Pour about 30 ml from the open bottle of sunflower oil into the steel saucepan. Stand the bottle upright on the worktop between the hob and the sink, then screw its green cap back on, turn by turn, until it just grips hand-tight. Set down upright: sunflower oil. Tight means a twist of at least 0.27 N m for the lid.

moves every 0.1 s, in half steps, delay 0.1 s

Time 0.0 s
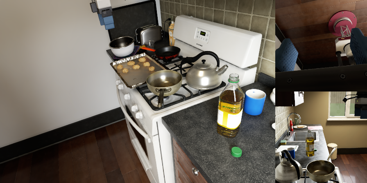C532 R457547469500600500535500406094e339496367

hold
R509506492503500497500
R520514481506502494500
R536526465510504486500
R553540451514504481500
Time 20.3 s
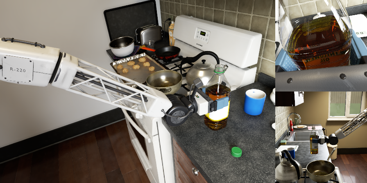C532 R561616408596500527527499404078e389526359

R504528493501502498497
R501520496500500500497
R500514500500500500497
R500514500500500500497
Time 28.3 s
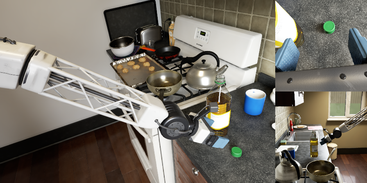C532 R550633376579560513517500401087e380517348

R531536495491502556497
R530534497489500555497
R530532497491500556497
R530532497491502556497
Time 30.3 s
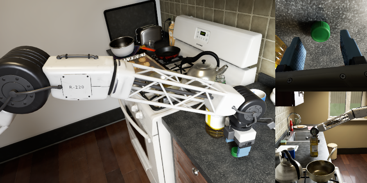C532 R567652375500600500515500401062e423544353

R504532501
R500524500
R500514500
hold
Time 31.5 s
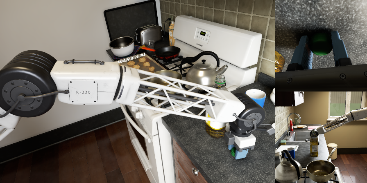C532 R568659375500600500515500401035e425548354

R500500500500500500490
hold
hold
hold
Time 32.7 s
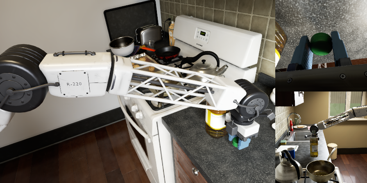C532 R568643375500600500536500407035e422543353

R498398508500424500500
R497404510500418500500
R496406511500416500500
R499404510500414500500
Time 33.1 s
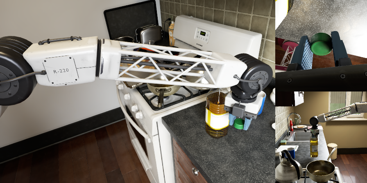C532 R567622377500600500581500441035e417537353

R499406510500414500500
R496408511500414500500
R496406513500414500500
R495414515500416500500
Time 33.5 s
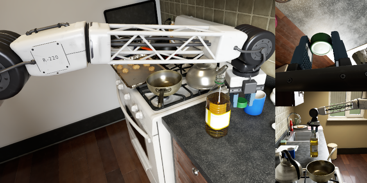C532 R566601379500600500600500501035e413533353

R495426524500416500500
R492440533500414500500
R488462546500414500500
R484476558500416500500
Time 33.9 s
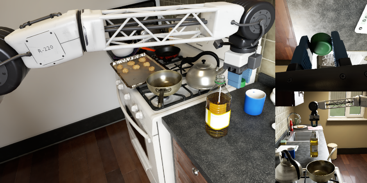C532 R565586385500600500580500561035e412531355

R481490567500416500500
R481498569500418500500
R483502562500430500500
R487506550500444500500
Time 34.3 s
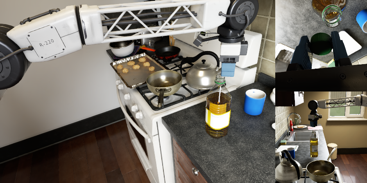C532 R561585400500600500530500595035e410531361

R493512531500466500500
R497520516500484500500
R499516504
hold
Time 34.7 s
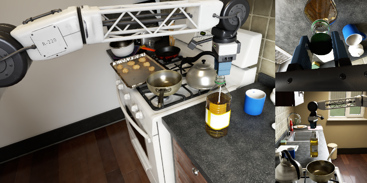C532 R560588405500600500508500600035e409531364

R500500500
hold
hold
hold
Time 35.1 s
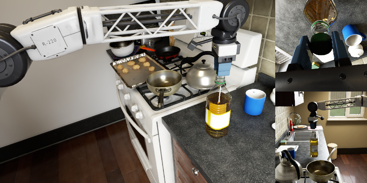C532 R560588406500600500509500600035e409531364

R500500500500498500500
R500502500
R498506499
R496508499
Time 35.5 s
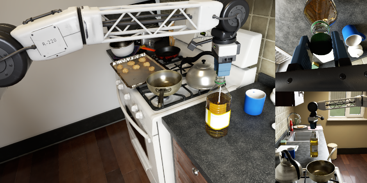C532 R559588405500600500508500600035e409531364

R496508499
R496508501
R498510501
R500510500
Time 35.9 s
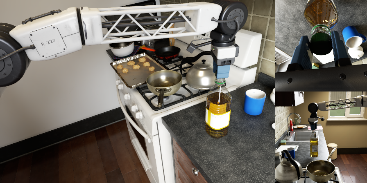C532 R559590405500600500508500600035e408530364

R501510498
R500510500
R500510500
R500510500
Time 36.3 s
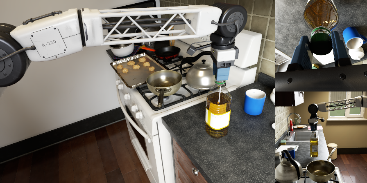C532 R559592405500600500508500600035e408531364

R500510500
R500510500
R500500500
hold
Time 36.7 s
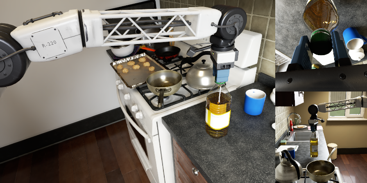C532 R559593405500600500508500600035e408531364

hold
hold
hold
hold
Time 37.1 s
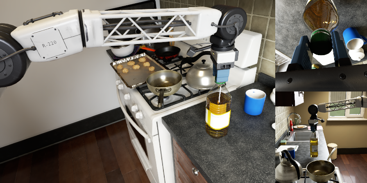C532 R559593405500600500508500600035e408531364

hold
hold
R500500500500504500500
R500504500500522500500
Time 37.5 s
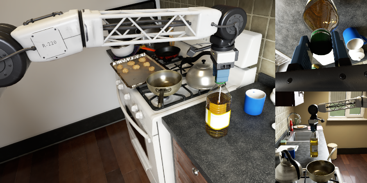C532 R559593405500600500508500600035e408531364

R500508500500542500500
R500510500500558500500
R500512500500564500500
R500512500500566500500
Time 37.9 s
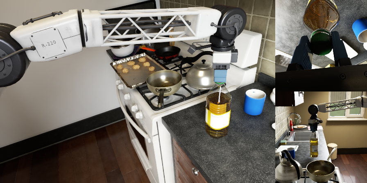C532 R559594405500600500540500592035e408531364

R500510500500566500500
R501510498500568500500
R501510498499568502500
R500510500499566502500
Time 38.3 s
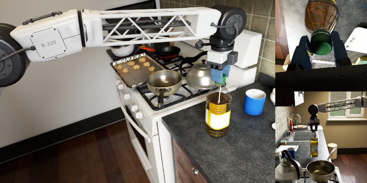C532 R559594405500600500579500562035e408531364

R500510500500566500500
R500510500500568500500
R501510498500568500500
R501510498500566500500
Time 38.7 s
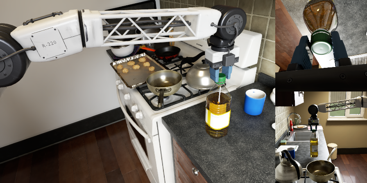C532 R559594406500600500598500517035e408531364

R501510498500566500500
R500510500500568500500
R500510500500568500500
R500510500500566500500
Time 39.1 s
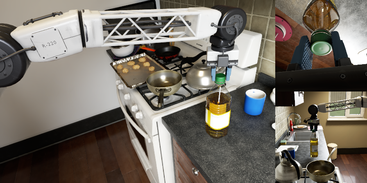C532 R559594406500600500593500463035e408531364

R500512500500566500500
R498512499500568500500
R498510499500568500500
R500510500500566500500
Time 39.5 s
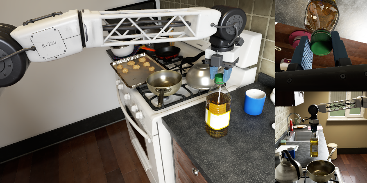C532 R559594405501600500569499428035e408531364

R500512500499566502500
R500512500499568502500
R500512500500568500500
R500510500500566500500
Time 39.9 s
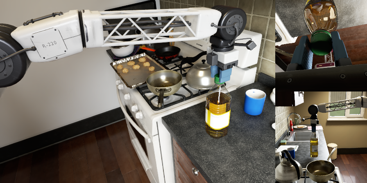C532 R559594405500600500526500404035e408531364

R500510500500566500500
R500512500500568500500
R498512499500568500500
R498512499500566500500
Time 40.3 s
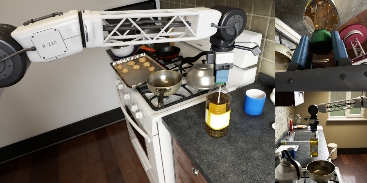C532 R559594405500600500478500403035e408531364

R500510500500566500500
R500512500499568502500
R500512500500568500500
R499512502500556500500
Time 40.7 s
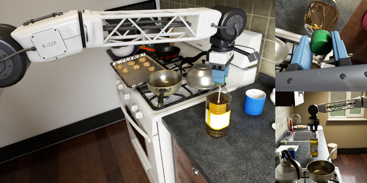C532 R559594405500600500434500425035e408531364

R499512502500532500500
hold
hold
hold
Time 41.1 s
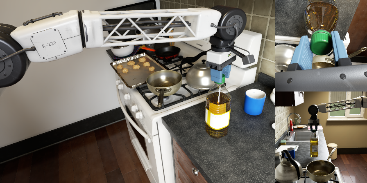C532 R559594405500600500420500439035e408531364

R500514500
R500518500500504500500
R500524500500510500500
R500530500499514502500
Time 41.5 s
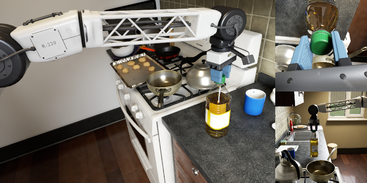C532 R559594405501600500419500441035e408531364

R499536502499522502500
R499542502500532500500
R499548502500538500500
R499552502499542502500
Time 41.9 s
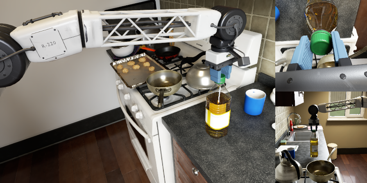C532 R559594405501600500410501457035e408531364

R499554502499544502500
R499554502499544502500
R499556502499542502500
R501556502500544500500
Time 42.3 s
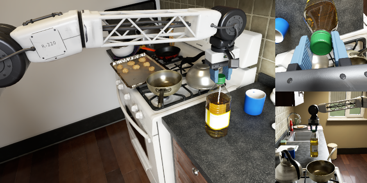C532 R558594405500600500401500487035e408531364

R503556503500540500500
R504556501499528502500
R504556501499520502500
R502556501499518502500
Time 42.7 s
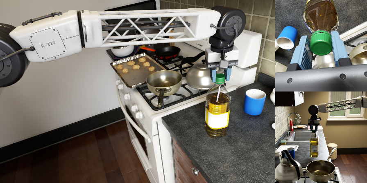C532 R558594405501600500401501510035e408531364

R502556499499516502500
R502556499499516502500
R502556501499520502500
R502558501499530502500
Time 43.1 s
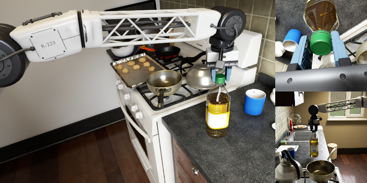C532 R559594405501600500402501522035e408531364

R502558501499536502500
R502556501499530502500
R500500500500492500500
hold
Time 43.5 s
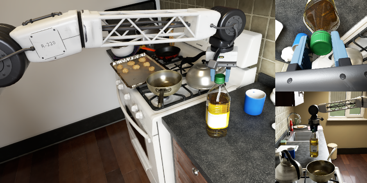C532 R558594405501600500408501538035e408531364

R500502500
hold
hold
hold
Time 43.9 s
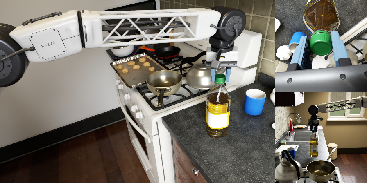C532 R559594405501600500405501532035e408531364

hold
R500500500500500500530
hold
hold
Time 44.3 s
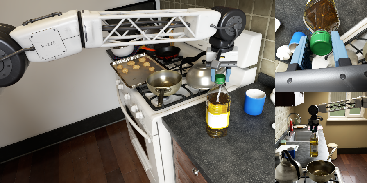C532 R559594405501600500405501532037e408531364

hold
R500500500
hold
R500498500
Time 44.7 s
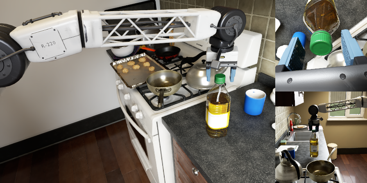C532 R559594405501600500405501532065e408531364

R500486500
R500470500
R496452499
R487442496
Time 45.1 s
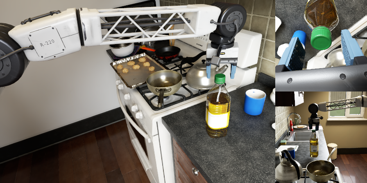C532 R558590405501600500405501532065e408530364

R465444491
R444456485
R438468483
R444480485
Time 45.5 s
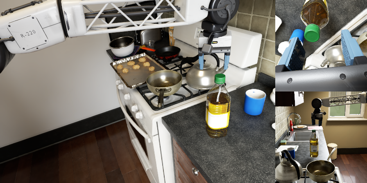C532 R550579403501600500405501532065e400524362

R459490490
R473492492
R487496496
hold
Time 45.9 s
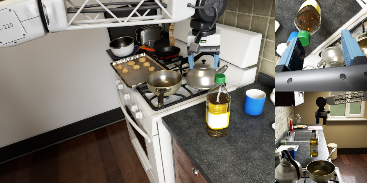C532 R542577401501600500405501532065e391518359

hold
hold
hold
hold
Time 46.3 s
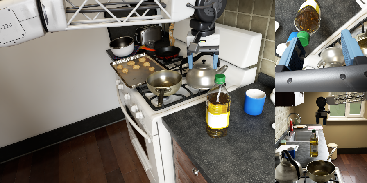C532 R542577401501600500405501532065e391517359

hold
hold
hold
hold
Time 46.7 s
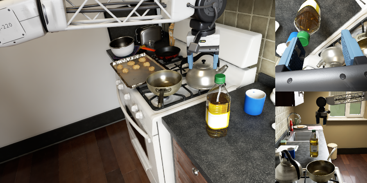C532 R542577401501600500405501532065e391517359

hold
hold
hold
hold
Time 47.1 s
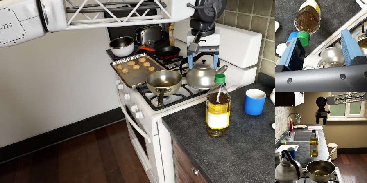C532 R542577401501600500405501532065e391517359

hold
hold
hold
hold
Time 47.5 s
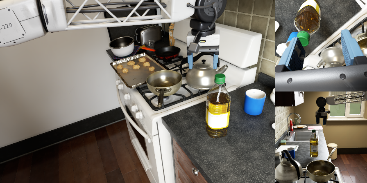C532 R542577401501600500405501532065e391517359

hold
hold
hold
hold
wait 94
done
